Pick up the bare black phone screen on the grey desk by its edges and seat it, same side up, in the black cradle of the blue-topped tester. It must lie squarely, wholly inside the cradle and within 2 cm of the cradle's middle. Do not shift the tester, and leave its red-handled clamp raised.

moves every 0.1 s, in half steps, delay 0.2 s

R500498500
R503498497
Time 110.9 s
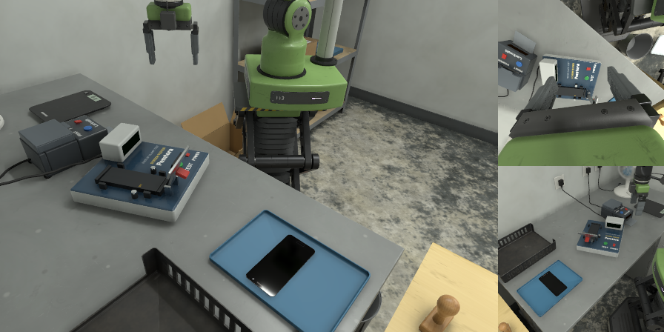C536 R458575457500600500600500507094e504479483

R509500490
R521506473500502500500
R535514450500506500500
R545522430500512500500
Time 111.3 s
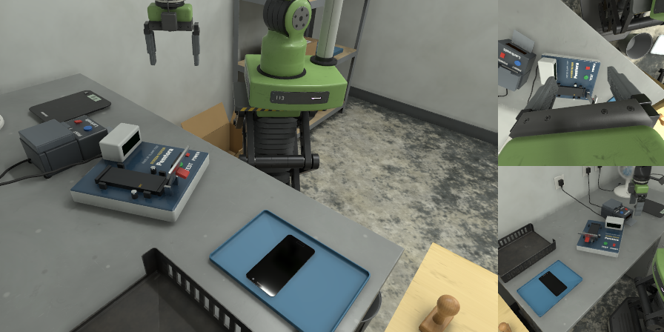C536 R460576454500600500600500507094e505479482

R552528420500518500500
R555530419500522500500
R554534421500522500500
R552536420497522501500
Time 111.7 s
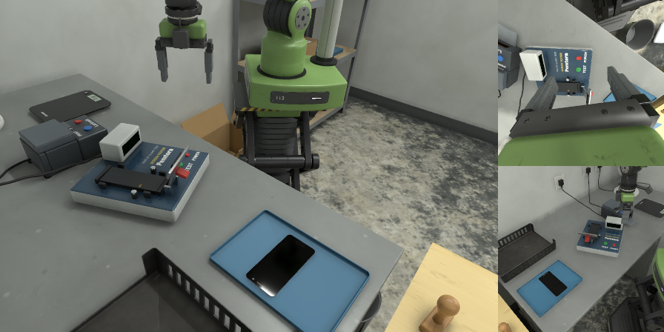C536 R471582437500600501600500494094e504481474

R553536418497522501500
R554536421498520499500
R554538421498520499500
R552538420497522501500
